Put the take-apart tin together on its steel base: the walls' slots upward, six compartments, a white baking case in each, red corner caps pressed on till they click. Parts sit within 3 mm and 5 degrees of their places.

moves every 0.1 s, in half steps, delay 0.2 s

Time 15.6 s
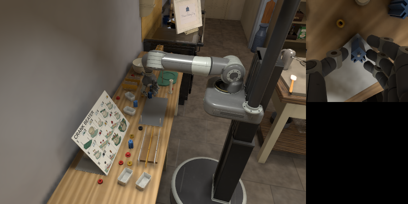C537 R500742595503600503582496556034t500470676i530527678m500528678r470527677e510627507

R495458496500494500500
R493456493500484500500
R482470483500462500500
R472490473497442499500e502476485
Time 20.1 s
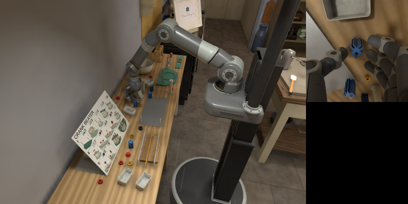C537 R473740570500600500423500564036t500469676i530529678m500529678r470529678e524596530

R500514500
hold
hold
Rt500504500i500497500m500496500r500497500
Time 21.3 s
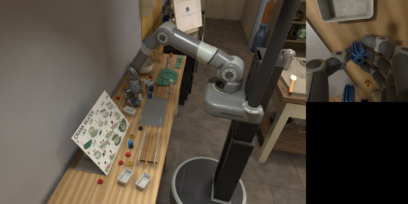C537 R473744569500600500423500563018t500484673i530516675m500525678r470516675e523599531

Rt500512495m500478493
Ri500498500m500477492r500497499
R502498499t500510497i500500501m500478493r500499501
R500484500t500509497i500501501m500480494
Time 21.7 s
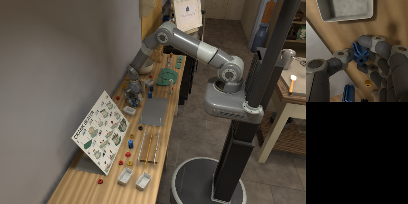C537 R473744569500600500423500563017t500485673i530510674m500525679r470511674e523599531

R500464500t500508497i500502501m500483495r500501501
R503430501t500508497i500502501m500486496
R509406504500502500500t500506498i500503501m500487496r500503500
R532414513500504500500t500504499i500503501m500488496r500503501
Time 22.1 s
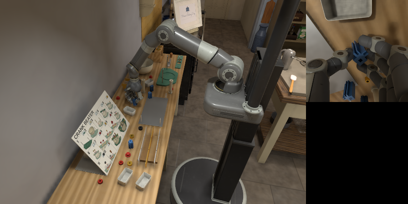C537 R473736570500600500422500563018t500484674i530512675m500525679r470511675e525592529

R558440523499508498500t500503499i500503501r500503501
R589468535497512499500t500503499m500486495
R611490544497514499500r500502501
R621500548500516500500m500487496
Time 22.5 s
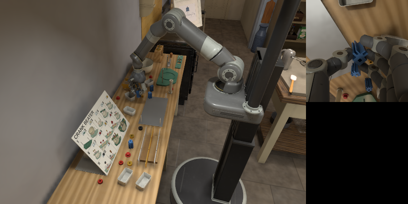C537 R485722574500600500426500568019t500482675i530515676m500524679r470514676e534578530

R620500546500516500500t500506498
R619500545499514498500t500507498i500499500m500487496r500499500
R617500546499514498500
R611502544499514498500
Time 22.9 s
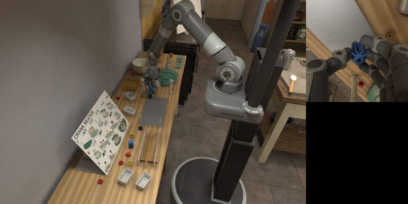C537 R512722585499600500435500576018t500481675i530515676m500523678r470515677e546572539

R601504539502514499500
R569510526502510499500t500506498i500501500m500489497
R536514513m500490497r500501500
R513512506t500505498
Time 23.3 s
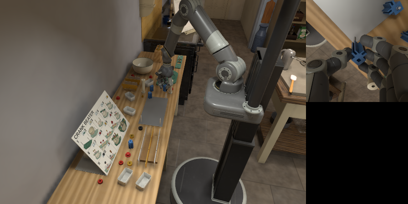C537 R533723593499600500442500582018t500481675i530514676m500523678r470514676e555569547

R504506502499502498500
R503502501m500488496
hold
hold
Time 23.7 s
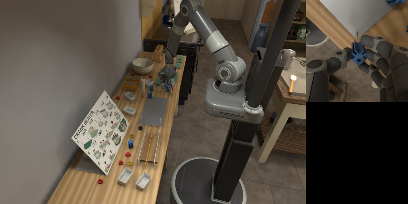C537 R535725594500600499443500582019t500481675i530515676m500523679r470515677e555570548

Rt500506498
R497498499m500488496
R490500492504498502500
R482502483507498503500
R481504476507500503500
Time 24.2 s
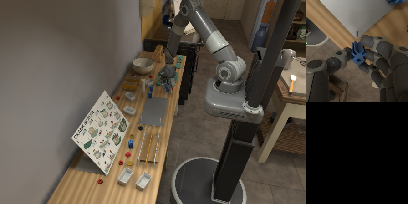C537 R534725593499600501443499582019t500481675i530515676m500523678r470515677e555570548

R483504480507500503500
R488506488
R496508498
R500510500
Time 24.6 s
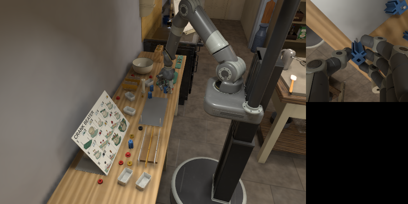C537 R531726589498600505443495582019t500481675i530515676m500523678r470515677e553569545

R500510500
R500510500
R500510500
R500512500
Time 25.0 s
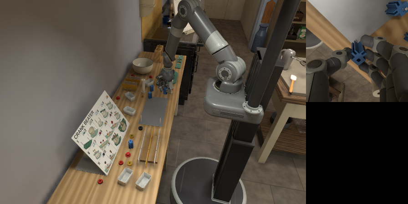C537 R531729589498600505443495582019t500481675i530515676m500523678r470515677e552571546

R500514500
hold
R500502500
hold
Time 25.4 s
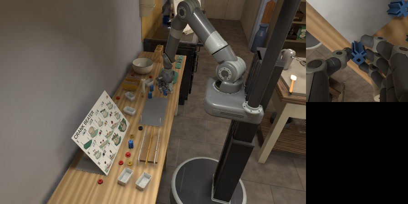C537 R531731589498600505443495582019t500481675i530515676m500523678r470515677e552573548

hold
R500512500
R500524500
R500536500
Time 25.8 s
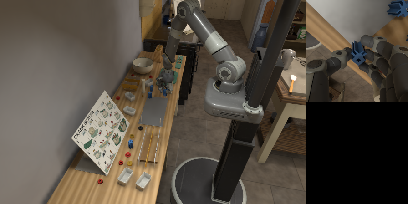C537 R531732589498600505443495582019t500481675i530515676m500523678r470515677e552574548

R500542500
R500536500
R500526500t500505499m500491497
R500514500t500502500m500497499
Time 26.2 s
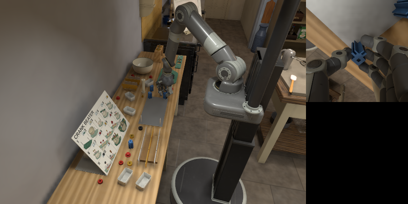C537 R531740589498600505443495582018t500480675i530515676m500522678r470515677e550580552

Rt500499500i500501500m500501500r500501500
Rt500498500i500503500m500502500r500503500
Rt500497500i500504500m500503500r500504500
Rt500496500i500505500m500504500r500505500
Rt500491500i500508501m500507500r500508501
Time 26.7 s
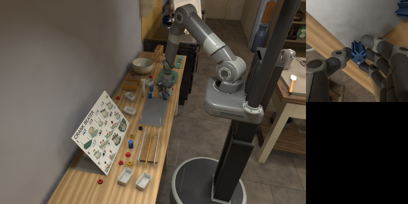C537 R531742589498600505443495582022t500479676i530516676m500524679r470516677e549581553

Ri500508501m500504499r500508501
Rt500495499m500500499
Rt500498500i500504501r500504501
Rm500498500
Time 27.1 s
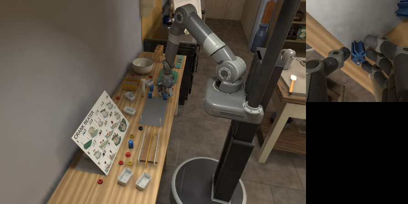C537 R531742589498600505443495582035t500471676i530524677m500530678r470524677e549581553

hold
hold
R499484498t500499500i500502500m500501500r500502500
R499464494
R492446479500498500500
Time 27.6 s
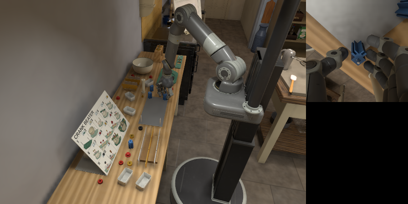C537 R531741589498600505443495582034t500470676i530527678m500528678r470527678e550580553

R481442458500496500500
R462460427499492498500
R450484399497490499500
R445498386497488499500
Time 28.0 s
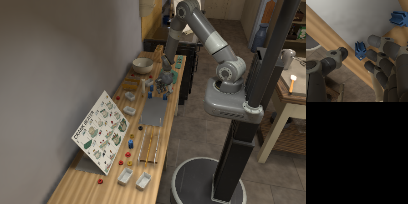C537 R526730580497600505440495580036t500469676i530529678m500529678r470529678e549571542

R445500386499488498500
R445500386499488498500
R446500385499488498500
R445500386497488499500
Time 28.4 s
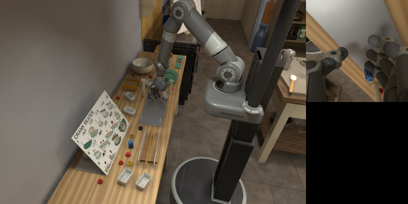C537 R514730555498600503433496574036t500469676i530529678m500529678r470529678e540568526

R445500386497488499500
R445500386497488499500
R444500385499488498500
R445500386499488498500
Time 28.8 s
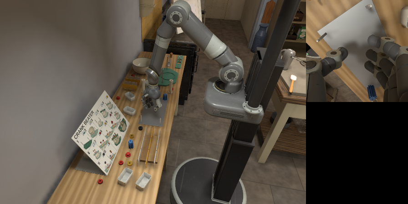C537 R502730529498600502426497567036t500469676i530529678m500529678r470529678e534569508

R446500385497486499500
R445500386498486501500
R445500386500488500500
R444500385499488498500
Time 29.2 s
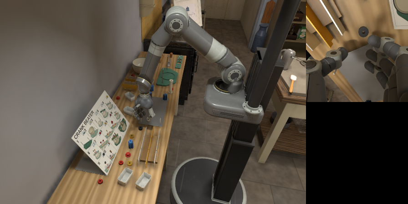C537 R489730504499600501420498560036t500469676i530529678m500529678r470529678e530571489

R445500386497488499500
R449502393498488501500
R455504403498490501500e496530437
R468512433498492501500
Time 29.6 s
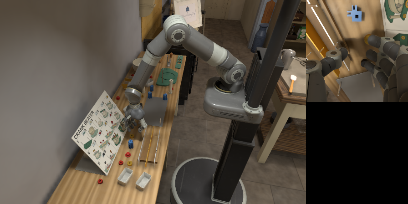C537 R477730479500600500415500552036t500469676i530529678m500529678r470529678e529577472

R481518465
R493512488
hold
R503500501500500500500
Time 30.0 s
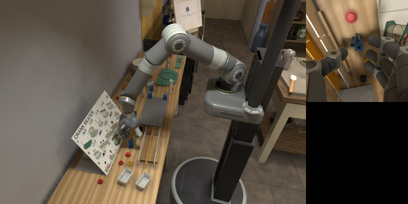C537 R472733469500600500413500549036t500469676i530529678m500529678r470529678e528582465

R501500502
hold
hold
hold
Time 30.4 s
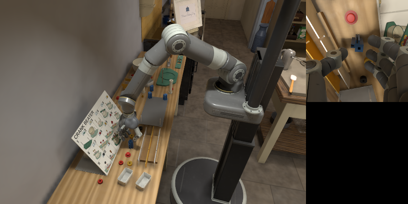C537 R472733469500600500413500549036t500469676i530529678m500529678r470529678e528582465

R500502500500486500500
R500506500500470500500
R500510500500450500500
R500512500500432500500
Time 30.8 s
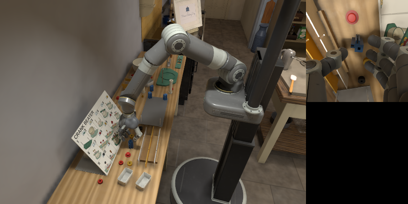C537 R472733469500600500408500539036t500469676i530529678m500529678r470529678e527582467

R500514500500426500500
R499514498500430500500
R499522498500450500500
R500530500500474500500
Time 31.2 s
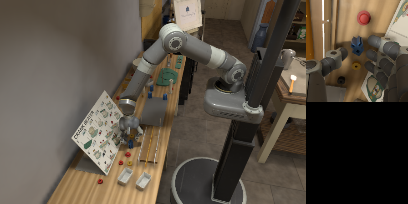C537 R472736468500600500401500487036t500469676i530529678m500529678r470529678e524583473

R501534502500490500500
R500532500t500504500i500496500m500496500r500496500
R502518499t500511500i500489500m500489500r500489500
Rt500506498i500498499m500498499r500497499
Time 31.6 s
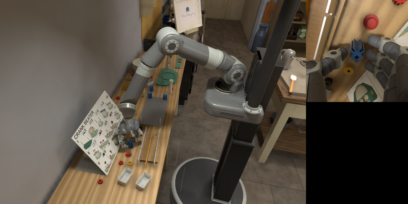C537 R472743468500600500403500475035t500470676i530528678m500528678r470528678e521589474

R500498500t500503500i500498500m500498500r500498500
R500500500t500501500i500499500m500499500r500499500
Rt500509497i500494499m500494499r500494499
Rt500518493i500490497m500490497r500490497
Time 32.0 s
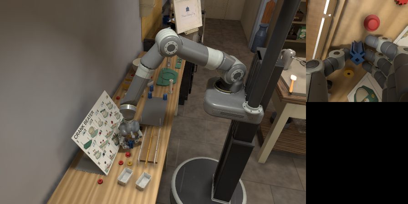C537 R472744468500600500403500475024t500476676i530523678m500523678r470523678e521589474

Rt500522491i500489496m500488496r500488496
Rt500518492m500486495
Rt500515495i500495499m500482495
Ri500497500m500478493r500496499
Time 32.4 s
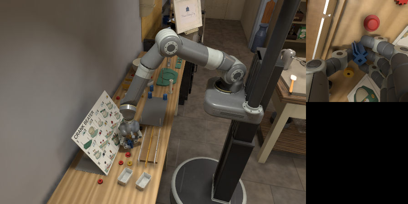C537 R472744468500600500403500475017t500485673i530512674m500526679r470512675e521589474

Rt500512496
hold
R500498500t500509497i500501501m500484496r500500501
R500484500t500507497i500502501m500485496r500502501
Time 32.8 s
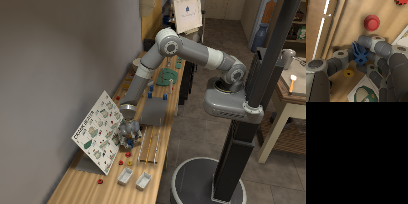C537 R472744468500600500403500475017t500485674i530510674m500525679r470510674e521589474

R500464500t500506498i500503501m500486496
R501430502t500504499i500503501m500487496r500503501
R506408506499506498500t500503499i500503501
R517416516499528498500t500502499i500503501m500488496r500503501
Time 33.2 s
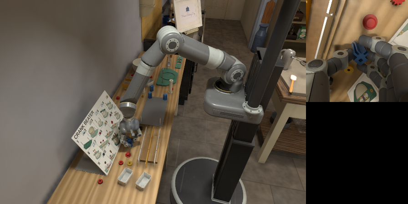C537 R472736468500600500403500475018t500484674i530512675m500525679r470511675e525583475

R530440531500550500500t500502499m500489497
R540468539500566500500t500502499i500502501m500487496r500502501
R546488545499576498500t500504498r500501500
R548500548501580497500t500506498i500499500r500499500
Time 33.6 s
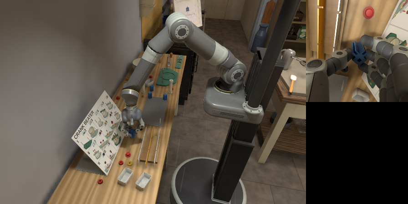C537 R478722474499600500400499509019t500481675i530515676m500523679r470514676e533570475

R548502548502580499500t500508498m500488496
R549500545500578500500t500509497
R549498545500578500500r500499500
R548500548501578497500t500507498m500489497
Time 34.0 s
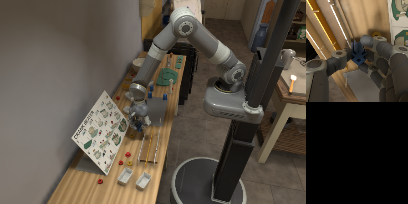C537 R489722484500600500424500565018t500481675i530514676m500523679r470513676e537566475

R549500545501578497500
R549500545500578500500t500506498m500490497r500501500
R548500548500580500500t500505498i500501500
R548500548502580499500t500504499
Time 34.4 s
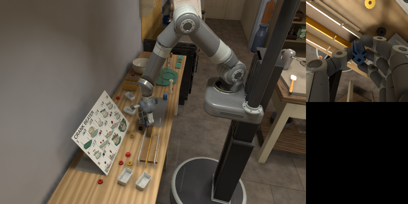C537 R500722494500600500475500597018t500481675i530514676m500523679r470513676e539564476

R547500546502578499500t500503499m500490497r500501501
R548500544500578500500
R549500545500578500500e502496508
R548502548502576499500r500501500e499500505
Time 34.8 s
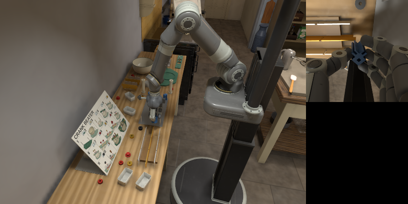C537 R510722505500600500536500593019t500480676i530515676m500523679r470514677e540562479

R545504543502572499500e496502512
R533512531500554500500i500501501e489508516
R521518520500532500500
R510512508502514499500m500490496
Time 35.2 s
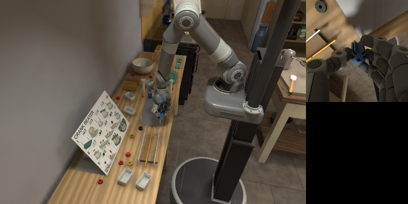C537 R519723513500600500576500565019t500480676i530515676m500523679r470515677e540562481

R503504501
R500500500500500500500
hold
Rt500506498i500499499m500490497r500499500
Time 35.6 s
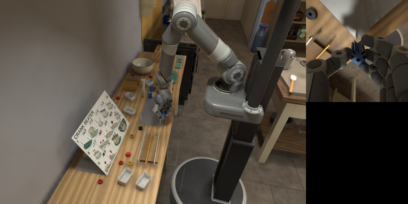C537 R521725515500600500582500557019t500480676i530516677m500522678r470515677e538564483

R491500508501500497500
R484502517
R482504520502500496500
R482504520502500496500
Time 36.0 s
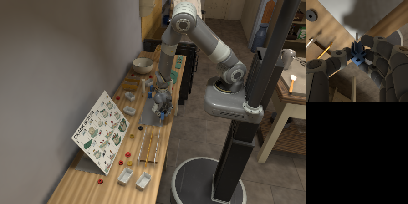C537 R519725516501600500582499557019t500480676i530515676m500522678r470515677e536565482

R490506511
R495508503
R500510500
R500510500
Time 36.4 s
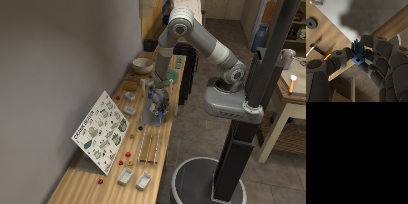C537 R517727519503600501582497557019t500480676i530515676m500522678r470514677e534568480

R500510500
R500510500
R500512500
R500512500
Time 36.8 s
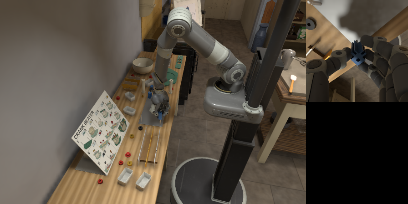C537 R517729519503600501582497557019t500480676i530515676m500522678r470514677e532570481

R500508500
hold
hold
hold
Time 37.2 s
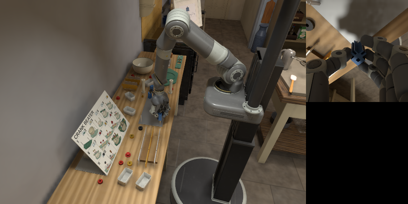C537 R517731519503600501582497557019t500480676i530515676m500522678r470514677e531571483

R500512500
R500526500
R500536500
R500540500
R500536500
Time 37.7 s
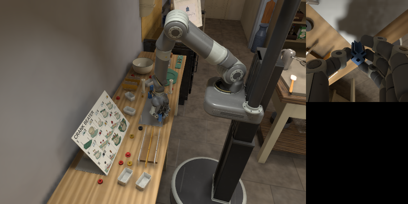C537 R517735519503600501582497557019t500480676i530515676m500522678r470514677e528575485

R500526500t500504499m500492497
R500514500t500501500m500497499
Rt500499500i500501500m500501500r500501500
Rt500498500i500502500m500502500r500503500
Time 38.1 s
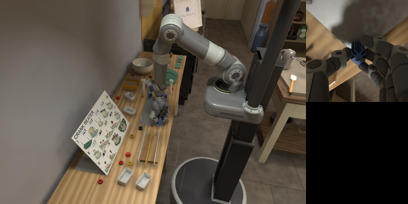C537 R517742519503600501582497557019t500480676i530515676m500522678r470514677e525579490

Rt500496500i500504500m500503500r500504500
Rt500495500i500505500m500504500r500505500
Rt500492500i500509501m500507500r500510501
Rt500494500m500504500
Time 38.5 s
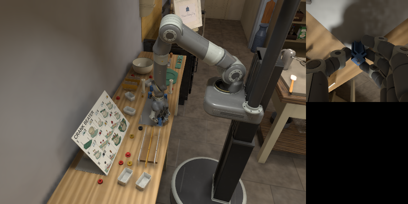C537 R517742519503600501582497557026t500476676i530518676m500525679r470518677e525579490

Ri500507502m500501500r500507501
Ri500504501
hold
Rr500501500
